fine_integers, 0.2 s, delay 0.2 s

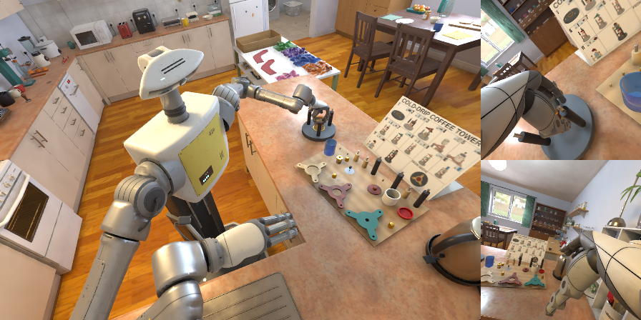R 410 -167 417, 18 61 -77, 74 43 52, 104, tips 9 -10 133, 25 112 135, 7 113 135, -11 113 131. L 367 682 133, 3 3 -100, -72 -69 -4, 34, tips 15 -26 134, 25 -77 135, 6 -76 135, -11 -44 64. Base. Camera 529 -396 927, -40 58 -71, 88 45 -13
41001,-16666,41684,-12558,-25631,-10154,10370,876,-999,13307,2489,11228,13491,652,11271,13533,-1137,11312,13134,36673,68206,13337,-28538,12136,-166,3390,1463,-2639,13372,2517,-7681,13526,638,-7618,13468,-1094,-4443,6411,0,0,0

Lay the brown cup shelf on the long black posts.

41017,-16672,41666,-12555,-25614,-10170,10370,877,-993,13308,2491,11221,13493,655,11266,13535,-1140,11305,13136,37647,66095,17904,-28486,12267,-168,6645,1144,-830,13408,2539,-9441,13533,642,-9370,13521,-1094,-4343,7011,-3,1,-2
